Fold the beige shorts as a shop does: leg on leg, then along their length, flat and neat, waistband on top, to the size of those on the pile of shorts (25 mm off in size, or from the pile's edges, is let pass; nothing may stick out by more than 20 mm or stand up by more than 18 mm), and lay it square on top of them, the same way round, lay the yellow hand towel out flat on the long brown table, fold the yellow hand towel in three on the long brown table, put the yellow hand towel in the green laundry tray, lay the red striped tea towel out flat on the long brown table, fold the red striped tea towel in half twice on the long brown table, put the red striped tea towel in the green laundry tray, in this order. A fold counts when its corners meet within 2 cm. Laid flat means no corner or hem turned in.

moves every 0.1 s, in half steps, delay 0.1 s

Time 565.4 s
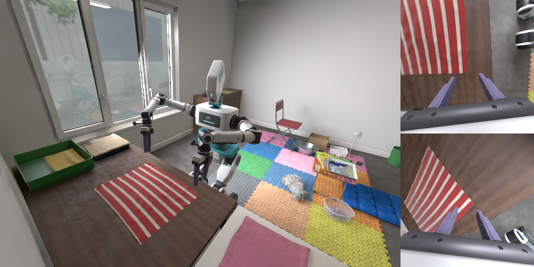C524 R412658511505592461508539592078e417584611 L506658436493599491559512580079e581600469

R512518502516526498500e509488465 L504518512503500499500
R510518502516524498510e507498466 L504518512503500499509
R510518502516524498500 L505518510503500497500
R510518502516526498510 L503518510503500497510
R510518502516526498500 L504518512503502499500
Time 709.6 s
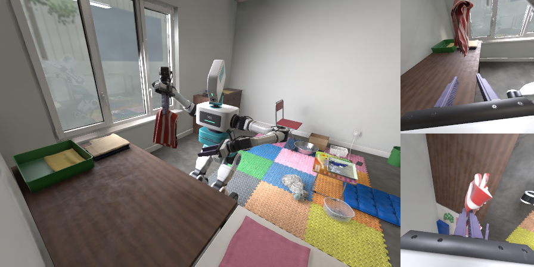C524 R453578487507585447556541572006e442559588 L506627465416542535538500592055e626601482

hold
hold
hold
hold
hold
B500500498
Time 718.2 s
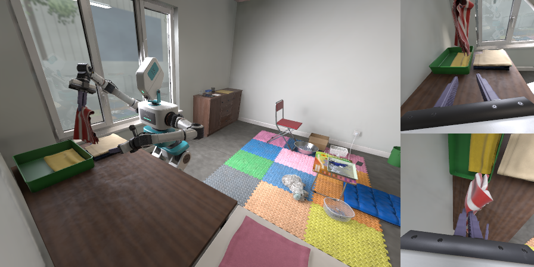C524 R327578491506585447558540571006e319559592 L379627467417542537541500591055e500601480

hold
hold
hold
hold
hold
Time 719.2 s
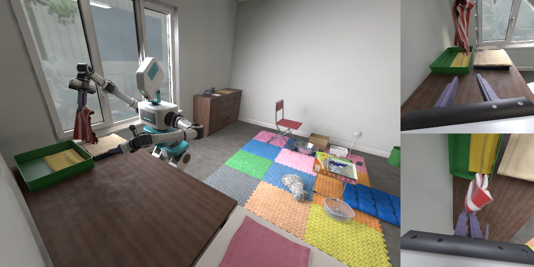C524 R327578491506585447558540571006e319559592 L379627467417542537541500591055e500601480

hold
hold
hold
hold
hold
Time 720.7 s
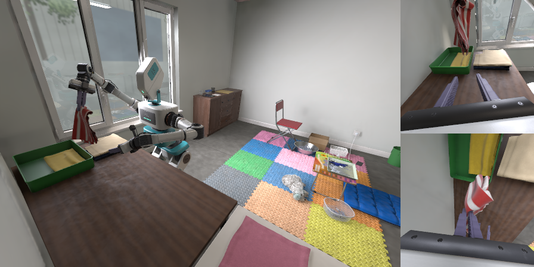C524 R323579493502584447561541568006e318559594 L379627467417542537541500591055e500601480

R464502516500516504500
R463502518500516504500
R453502522500520504500
R445504526500524504500
R440504528500524504500
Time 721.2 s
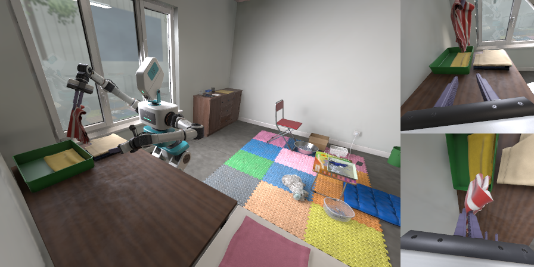C524 R312579498490584447570544557006e316558600 L379627467417542537541500591055e500601480

R438504527500526506500
R435506530500528506500
R434506532500528506500
R429508533500530506500e498496523
R430508531500530506500e499494519
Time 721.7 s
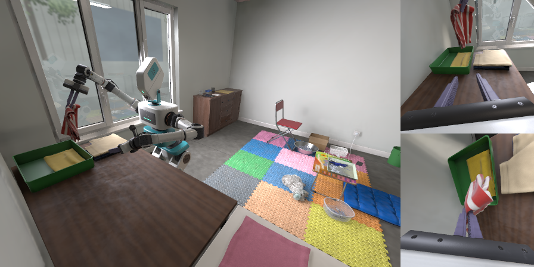C524 R294581506473583452580548537006e313559606 L379627467417542537541500591055e500601480

R432506532500530506500
R432510532500530506500
R429510533499530508500
R429510533499530508500
R430510531500530506500
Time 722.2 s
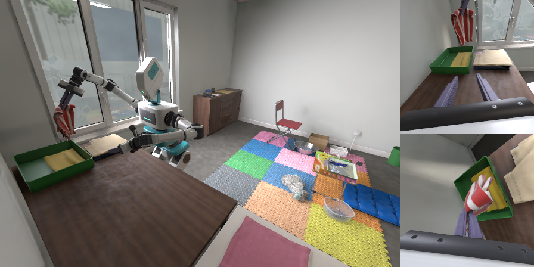C524 R273584516454580463584553511006e311559610 L379627467417542537541500591055e500601480

R430512531500532506500
R432512532500532506500
R432514532500530506500
R430514531499530508500
R430514531499530508500
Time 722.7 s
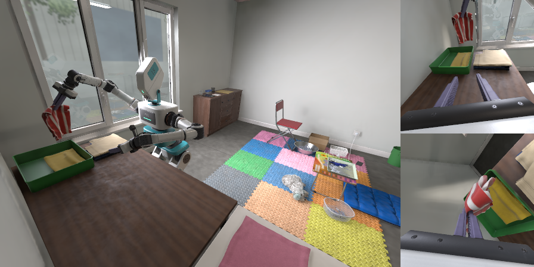C524 R256587524442578476581557489006e311560609 L379627467417542537541500591055e500601480

R432514532500530506500e501506481
R431514533500530506500e502508477
R432514532499530508500e499514474
R430516531499530508500e498518467
R430516531499530508500e496524460
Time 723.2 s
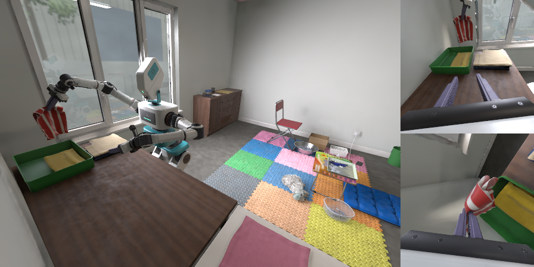C524 R237591533433574494571562466006e310563603 L379627467417542537541500591055e500601480

R433516530500528506500e494536459
R444524523500516506500
R457532516502506505500
R463532513504502506500
R466534510
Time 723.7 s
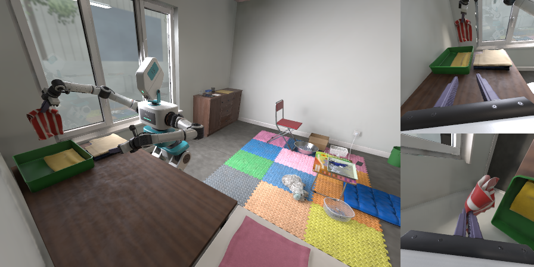C524 R220597540429570507560565454006e308571595 L379627467417542537541500591055e500601480

R474544505501500503500
R484550498
R489556496
R490552494
R493532495
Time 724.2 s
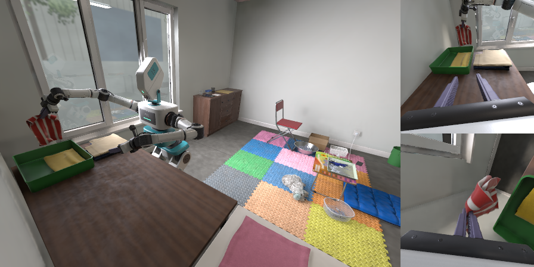C524 R214610541428569509559567455006e304576596 L379627467417542537541500591055e500601480

hold
hold
hold
hold
hold
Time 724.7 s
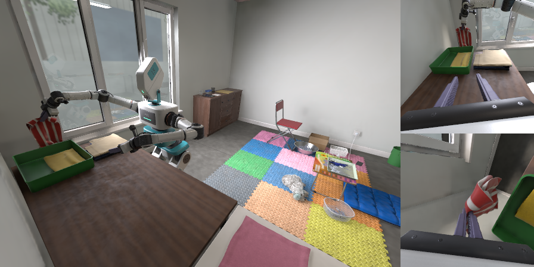C524 R213614540428569509559567455006e303578596 L379627467417542537541500591055e500601480

hold
hold
hold
hold
hold
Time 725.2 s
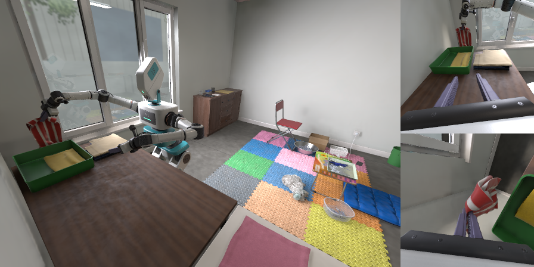C524 R213614540428569509559567455006e303578596 L379627467417542537541500591055e500601480

hold
hold
hold
hold
R512504492
R526508482
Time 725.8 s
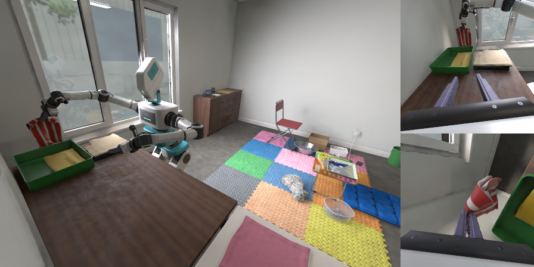C524 R213614540428569509559567455006e303578596 L379627467417542537541500591055e500601480

R530508477
R530508477
R531510475
R531508475
R531508475
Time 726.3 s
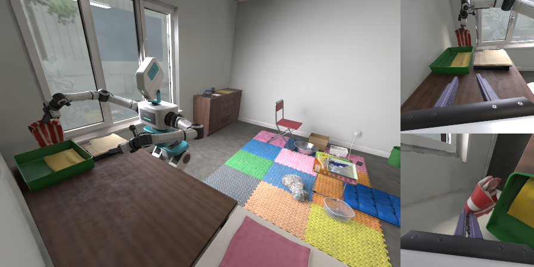C524 R221616535428569508559567455006e304577595 L379627467417542537541500591055e500601480

R531510475
R533510476
R533510476
R530508477
R530510477
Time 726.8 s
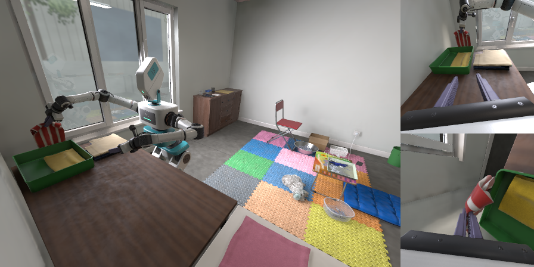C524 R230619528428569508559567455006e306576592 L379627467417542537541500591055e500601480

R531514475
R531520475
R531522475
R533522476
R533520476
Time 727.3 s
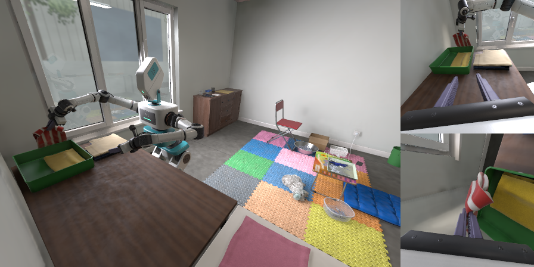C524 R239624520428569509559567455006e309577586 L379627467417542537541500591055e500601480

R531520475
R531522475
R530524477
R530524477498500499500
R528524479
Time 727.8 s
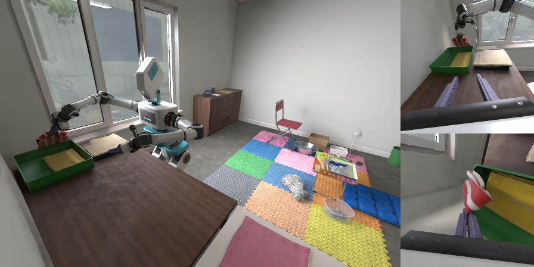C524 R247630514428569509559567455006e311579582 L379627467417542537541500591055e500601480

R528526479
R527526480
R527526480499500497500e514504482
R527526480
R527524480
